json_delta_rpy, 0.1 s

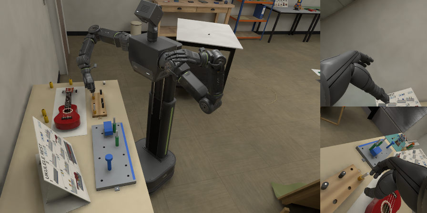R 353 -249 992, 2 1 -100, 27 96 1, 32, tips 12 17 104, 20 61 105, 5 62 105, -9 34 56, -18 33 50. L 312 382 1432, 56 -64 -53, -66 4 -75, 81, tips 13 10 103, 18 -89 104, 3 -90 105, -11 -90 102, -24 -88 86. Base. Camera 1039 948 1844, -62 -52 -58, -69 72 9

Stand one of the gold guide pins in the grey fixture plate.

{"right": {"position": {"x": -11.5, "y": -16.7, "z": -6.6}, "rotation": {"roll": -0.5, "pitch": 0.3, "yaw": 0.0}}}
